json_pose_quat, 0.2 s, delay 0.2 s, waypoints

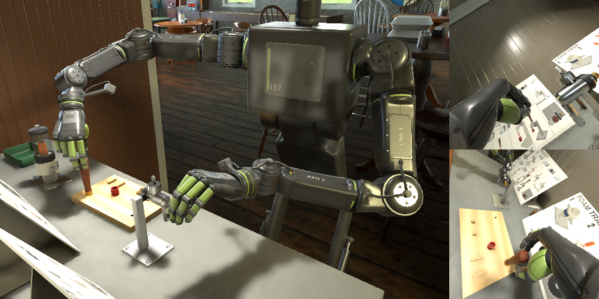R 472 -433 972, -1 0 -100, 74 67 -1, 38, tips 15 21 124, 24 73 125, 6 73 125, -10 40 66, -21 39 60. L 564 -34 1000, 81 -28 -51, -48 17 -86, 0, tips 15 -41 124, 21 -51 125, 4 -50 125, -12 -51 122, -28 -53 109. Base. Camera 979 357 1393, -76 -50 -42, -54 84 -2
{"right": {"position": [0.472, -0.433, 0.972], "rotation": [0.005, -0.406, -0.914, 0.001], "gripper": 0.038, "thumb": [0.015, 0.021, 0.124], "index": [0.024, 0.073, 0.125], "middle": [0.006, 0.073, 0.125], "ring": [-0.010, 0.040, 0.066], "little": [-0.021, 0.039, 0.060]}, "left": {"position": [0.564, -0.034, 1.000], "rotation": [0.288, -0.501, 0.709, -0.404], "gripper": 0.000, "thumb": [0.015, -0.041, 0.124], "index": [0.021, -0.051, 0.125], "middle": [0.004, -0.050, 0.125], "ring": [-0.012, -0.051, 0.122], "little": [-0.028, -0.053, 0.109]}, "base": [0.000, 0.000, 0.000]}

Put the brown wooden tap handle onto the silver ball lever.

{"right": {"position": [0.472, -0.433, 0.970], "rotation": [0.003, -0.403, -0.915, -0.001], "gripper": 0.029, "thumb": [0.015, 0.026, 0.124], "index": [0.024, 0.068, 0.125], "middle": [0.006, 0.069, 0.125], "little": [-0.022, 0.039, 0.060]}, "left": {"rotation": [0.284, -0.503, 0.708, -0.406], "thumb": [0.015, -0.043, 0.123], "index": [0.021, -0.048, 0.125]}}
